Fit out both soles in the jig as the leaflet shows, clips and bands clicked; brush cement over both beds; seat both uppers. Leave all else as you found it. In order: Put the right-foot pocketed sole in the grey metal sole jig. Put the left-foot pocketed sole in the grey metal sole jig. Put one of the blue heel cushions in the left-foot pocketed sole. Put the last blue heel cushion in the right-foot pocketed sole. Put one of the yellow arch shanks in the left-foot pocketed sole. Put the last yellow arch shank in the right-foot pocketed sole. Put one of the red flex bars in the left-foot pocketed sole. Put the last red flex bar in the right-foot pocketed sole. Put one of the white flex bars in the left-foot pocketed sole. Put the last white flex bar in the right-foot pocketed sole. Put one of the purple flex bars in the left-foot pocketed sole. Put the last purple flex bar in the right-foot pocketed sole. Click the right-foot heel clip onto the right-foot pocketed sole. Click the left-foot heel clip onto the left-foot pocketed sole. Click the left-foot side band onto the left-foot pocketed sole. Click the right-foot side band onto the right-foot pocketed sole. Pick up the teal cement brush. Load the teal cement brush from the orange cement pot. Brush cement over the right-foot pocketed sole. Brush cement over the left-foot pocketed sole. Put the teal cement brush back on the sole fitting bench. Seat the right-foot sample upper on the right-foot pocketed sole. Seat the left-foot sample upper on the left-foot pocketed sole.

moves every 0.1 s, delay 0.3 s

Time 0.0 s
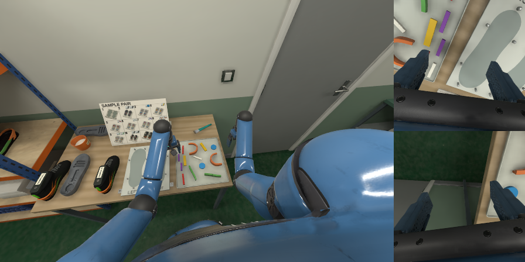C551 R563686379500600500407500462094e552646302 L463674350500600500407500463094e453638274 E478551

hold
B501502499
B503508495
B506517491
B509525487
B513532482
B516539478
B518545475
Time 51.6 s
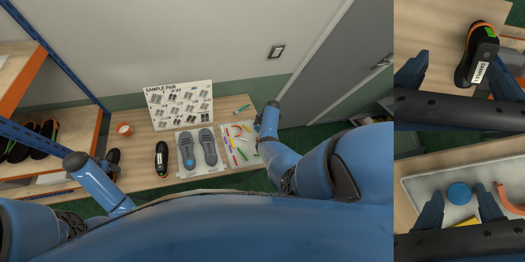C560 R607710378500600500518500402052e575632307 L388680292492599507402494481094e446652236 E490560

hold
R500500500500500500460
R500500500500500500490
R500500500500500500490
R500500500500500500490
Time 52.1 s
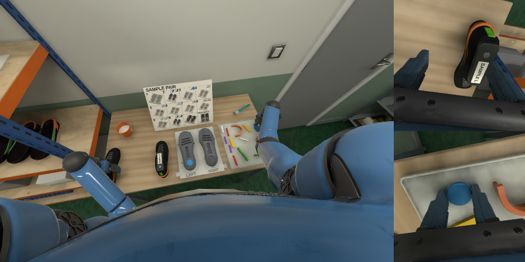C560 R607710378500600501518500402038e575632307 L388680293492599508402494481094e446652236 E490560

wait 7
R493488495
R484477489
R472478480
R462484473
R458488470
R458490470
R457492470499500501500
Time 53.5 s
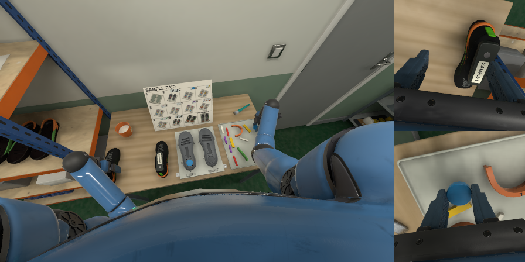C560 R598702372500600501518501402038e567642295 L388680292492599507402493481094e446652236 E490560

R457494470
R457495470
R457495470
R457496470
R457497470
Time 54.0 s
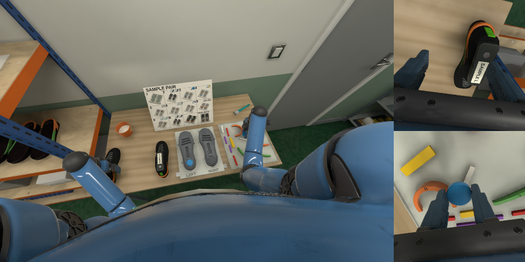C560 R575697355500600501518501402038e556649276 L388680292492599507402493481094e446652236 E490560

R457498470
R457499470
R457500470
R457501469
R457503469
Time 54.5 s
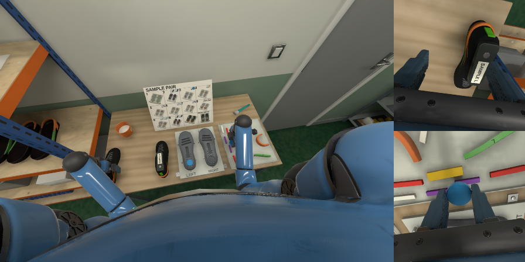C560 R551695339500600501518501402038e552652258 L389680293492599507402494481094e446652236 E490560

R458505471
R465508476
R474510482
R486508490
hold
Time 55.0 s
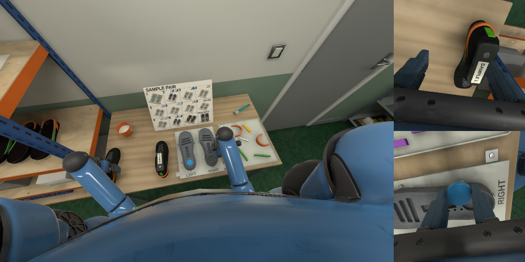C560 R529697323501600501518501402038e556651248 L389680293492599508402494481094e446652237 E490560

hold
hold
R500504500
R499508500
R499508500
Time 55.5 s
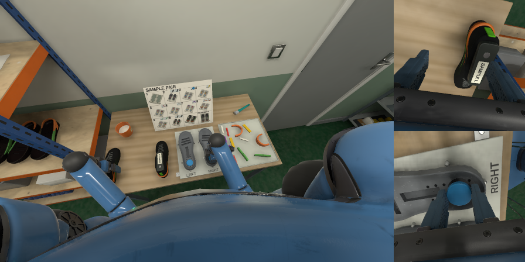C560 R523700319500600500518500402038e556651247 L388680293492599508402494481094e446652236 E490560

R500507500
hold
hold
hold
R500500500500501500514
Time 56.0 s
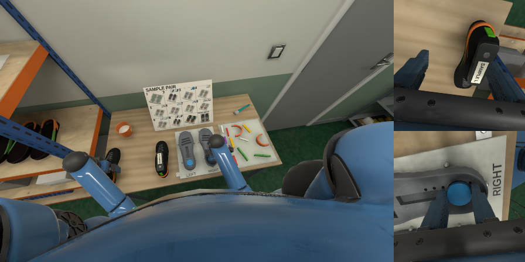C560 R523703319500600500518500402038e557651246 L389680293492599508402494481094e446652236 E490560

R500500500500501500505
hold
hold
hold
R500500499
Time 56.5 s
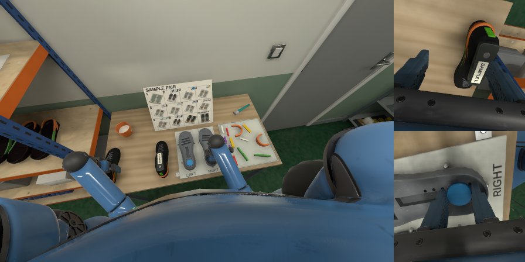C560 R523703319500600501517501402043e557651247 L388680293492599508402494481094e446652236 E490560

R504494502500501500500
R510484508500505500500
R520481517500510500500
R530486527500515500500
R536491532500518500484
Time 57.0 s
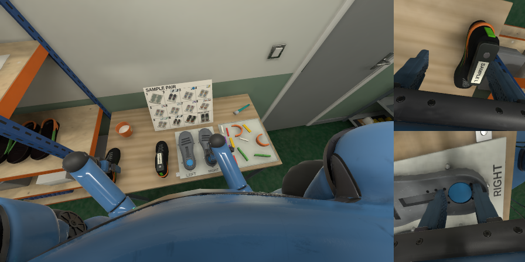C560 R525700321500600500514500401043e556651248 L389680293492599508402494481094e446652237 E490560

R538494533500519499500
R539496533500519499500
R539497533500519500500
R538499533500519500500
R538500533500519499500
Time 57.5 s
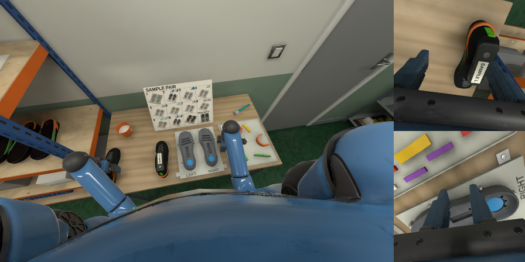C560 R544695337500600500482500402027e552652259 L389680292492599508402494481094e446652236 E490560

R539501534500519499500
R539502534500519499500
R538503533501519499500
R538504533501519499500
R538506533500519500500
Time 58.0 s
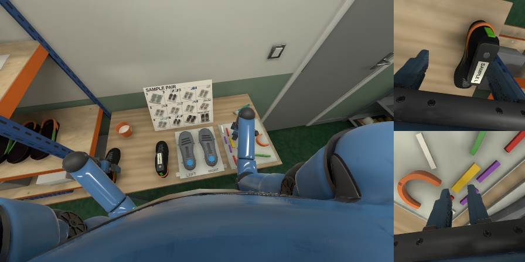C560 R566695356499600500448499415027e555649278 L389680293492599508402494481094e446652236 E490560

R538508532500518500500
R533511529501516499500
R525514522501513499500
R516511514501508500500
R506505506
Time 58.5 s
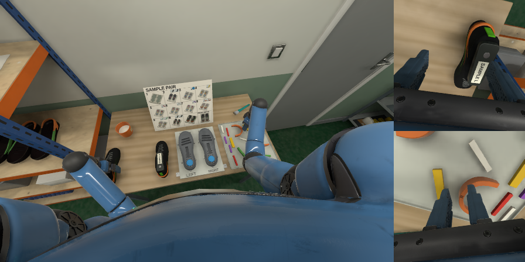C560 R586700373499600500422499438027e564641297 L388680292492599508402494481094e446652236 E490560

hold
R499499499500500499500
hold
hold
R500501500
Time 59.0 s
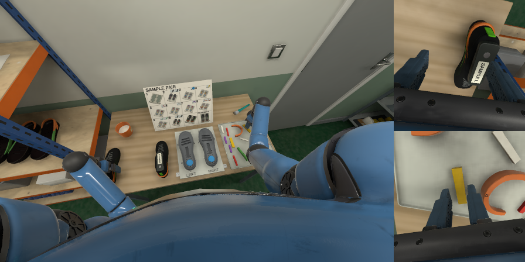C560 R590702377500600500418500443027e566639301 L389680293492599508402494481094e446652237 E490560

R500502500
R499509500500501500500
R498517501500502500500
R499517501500502500500
R500513501
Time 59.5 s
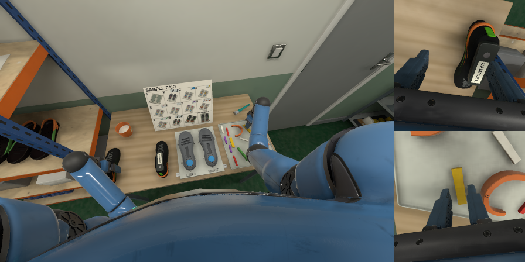C560 R590704377500600500417500444027e566638301 L388680293492599508402494481094e446652236 E490560

R500507501
hold
hold
R500499499500500500473
hold
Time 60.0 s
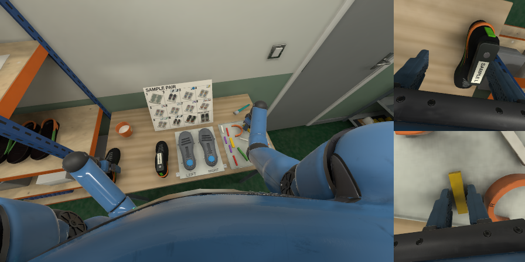C560 R589710378500600500416500445027e566638302 L388680292492599508402494481094e446652236 E490560

R500500500
hold
hold
hold
hold
hold
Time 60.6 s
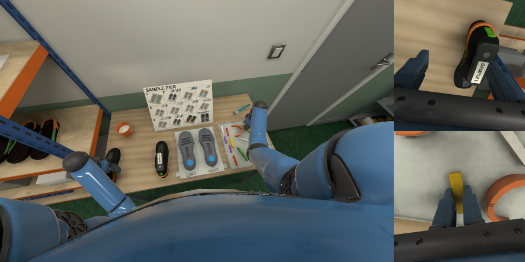C560 R589710378500600500416500445016e566638302 L388680293492599508402494481094e446652236 E490560

R493487497500501500500
R484475493500502500500
R471475487500503500500
R460481481499504500500
R454488478499505500500
R452494478500505501500
R452496478500505501500
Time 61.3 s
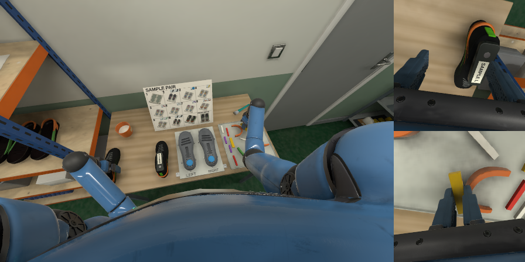C560 R577700372500600500414501449016e560643294 L388680293492599507402493481094e446652236 E490560

R452496478499506501500
R453496478499506501500
R452496478500505500500
R452496478500505500500
R452497478499505501500
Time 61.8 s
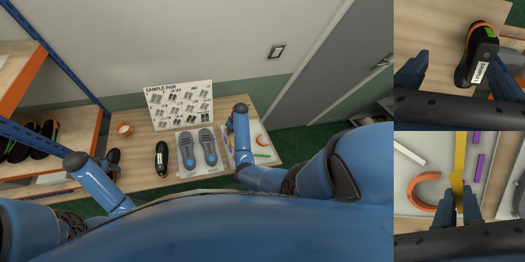C560 R551697360500600500409500458016e552648281 L388680292492599507402493481094e446652236 E490560

R452497478499505501500
R453498478500505501500
R453498479500505501500
R453499479499505501500
R452500478499506500500
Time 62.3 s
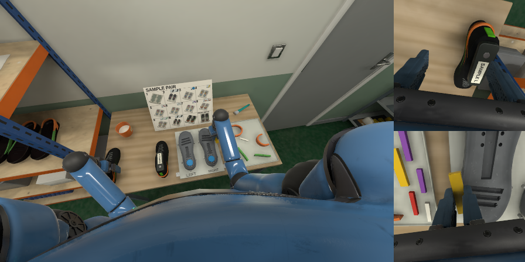C560 R525696348500600501405500467016e547650272 L389680293492599507402494481094e446652236 E490560

R452501478500506500500
R452502479500505501500
R453505480500505501500
R461508483500504501500
R472510487500503501500
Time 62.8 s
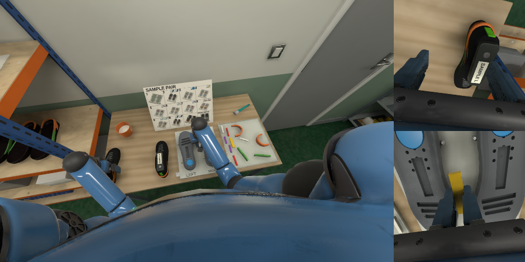C560 R499696336500600500403500477016e543650270 L389680293492599507402494481094e446652236 E490560

R485507493
R495502498
hold
hold
R501503500
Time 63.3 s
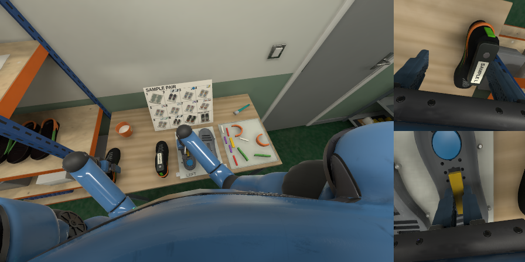C560 R486699330500600500402500482016e539649271 L389680293492599508402494481094e446652236 E490560

R502506499499499499500
R502506499
R500505500500499500500
R500506500
R500505500
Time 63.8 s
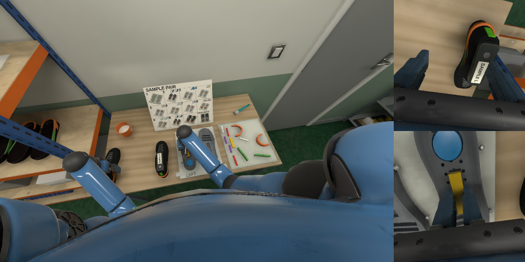C560 R486701330500600500402500481016e539649271 L389680293492599508402494481094e446652236 E490560

R500502500
hold
hold
R500500500500500500515
R500500500500500500506
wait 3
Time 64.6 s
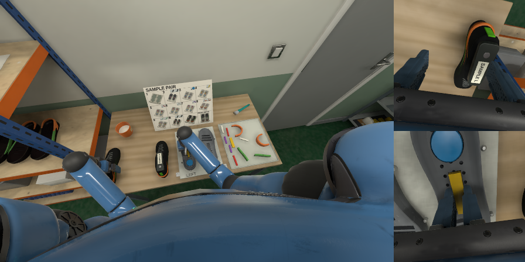C560 R486704330500600500402500480016e539649271 L389680293492599508402494481094e446652236 E490560

hold
hold
hold
R506495501500500500505
R515485504
R526482507
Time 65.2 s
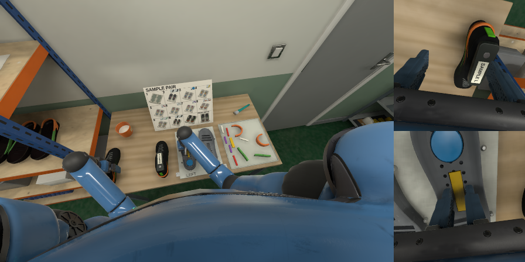C560 R486704330500600500402500480022e539649271 L389680293492599508402494481094e446652236 E490560

R538486511
R546492513500501500500
R548495514
R548498513
R548499514
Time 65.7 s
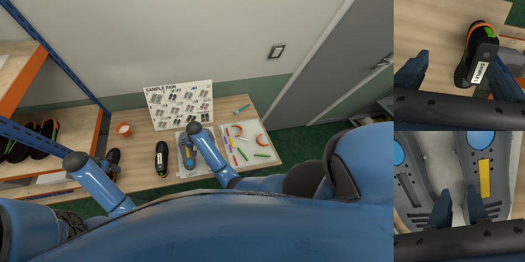C560 R503696335499600500402499481027e545650268 L389680293492599508402494481094e446652236 E490560

R548500514
R548501514
R548502514
R548504514
R548506514
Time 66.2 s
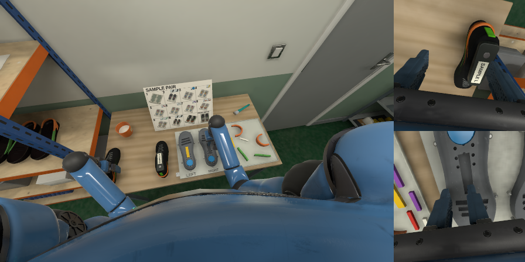C560 R529696343499600500402499481027e550651267 L389680293492599508402494481094e446652236 E490560

R548508514
R542511513
R532513511
R520511506
R509505503
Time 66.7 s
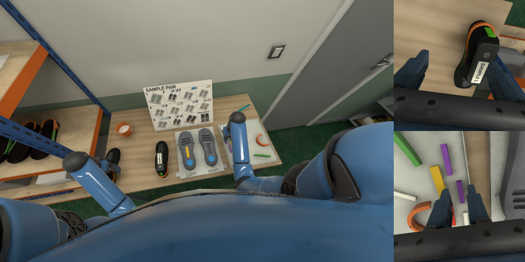C560 R554700350499600500402499481027e553650271 L388680293492599508402494481094e446652236 E490560

hold
hold
R500500499500501500500
R500500500
R500500500
